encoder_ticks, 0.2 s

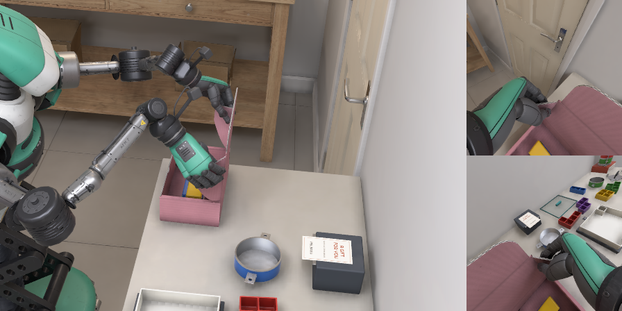R joints 114 43 -77 102 58 -92 133, 640 -134 1063, 51 45 -73, 48 -86 -18, 0, tips 15 37 123, 20 49 124, 6 52 124, -13 56 122, -27 61 109. L joints 95 30 -54 100 41 -103 124, 644 96 1060, 50 -47 -73, -51 -84 18, 0, tips 14 -36 124, 19 -47 122, 3 -51 125, -13 -56 121, -27 -62 109. Torso joints 157. Base. Camera 725 -1425 2095, -3 79 -61, 99 9 6
3342,2533,1171,3211,2705,1006,3562,0,15,37,123,20,49,124,6,52,124,-13,56,122,-27,61,109,3129,2392,1429,3181,2515,876,3459,0,14,-36,124,19,-47,122,3,-51,125,-13,-56,121,-27,-62,109,157,0,0,2048

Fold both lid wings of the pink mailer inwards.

3350,2485,1161,3193,2681,926,3664,0,19,68,108,19,34,116,5,43,119,-12,51,119,-27,61,109,3148,2344,1405,3153,2476,798,3549,0,19,-68,108,20,-36,116,5,-38,118,-12,-53,120,-27,-61,109,157,0,0,2048
